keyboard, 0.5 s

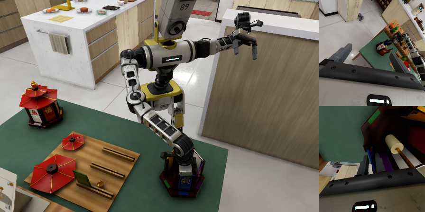R 143 809 514, 18 98 0, 2 0 100, 20. L 447 457 984, -2 59 -81, -92 -32 -21, 110. Base. Camera 953, 2 63 77, 100 -3 0

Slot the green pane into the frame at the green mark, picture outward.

R> a5 r37 j2 z3
